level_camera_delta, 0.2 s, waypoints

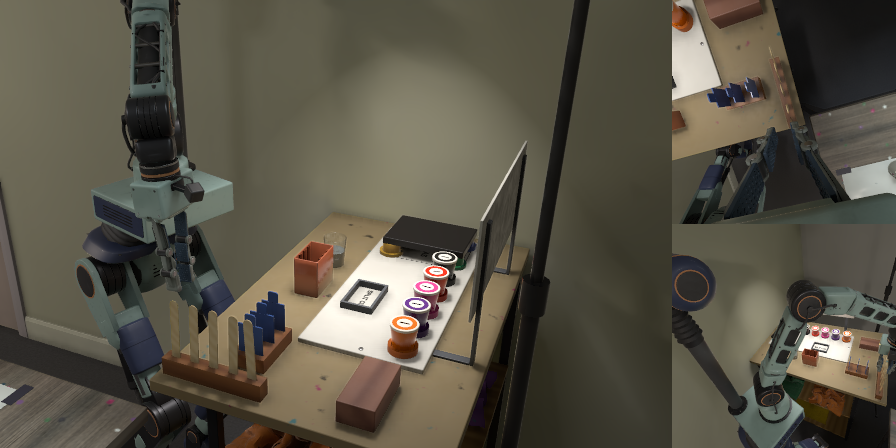R -261 574 1041, 10 99 -4, -40 1 -92, 26. Base. Camera 775, 1 41 91, 100 -2 0

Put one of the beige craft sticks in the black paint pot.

R485507489500498500500 B500500500
